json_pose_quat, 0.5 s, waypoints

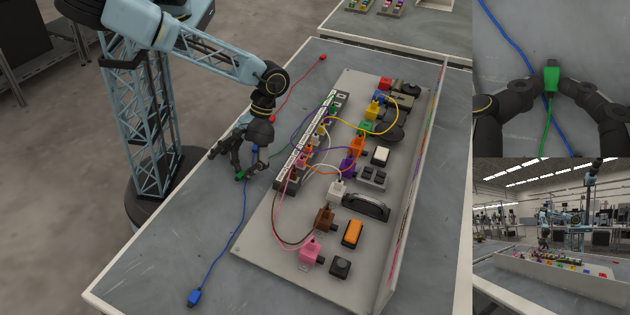R 414 -477 24, -19 -33 -92, -85 52 -2, 14, tips 0 -20 176, 30 105 171, 0 17 178, -30 109 169. Base. Camera 528 -1200 773, -13 71 -69, 98 18 0
{"arm": {"position": [0.414, -0.477, 0.024], "rotation": [0.165, 0.477, -0.857, 0.101], "gripper": 0.014, "thumb": [0.000, -0.020, 0.176], "index": [0.030, 0.105, 0.171], "middle": [0.000, 0.017, 0.178], "ring": [-0.030, 0.109, 0.169]}, "base": [0.000, 0.000, 0.000]}

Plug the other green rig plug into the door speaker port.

{"arm": {"position": [0.414, -0.477, 0.038], "gripper": 0.000, "thumb": [0.000, -0.007, 0.171], "index": [0.030, 0.094, 0.176], "middle": [0.000, -0.002, 0.170], "ring": [-0.030, 0.101, 0.174]}}
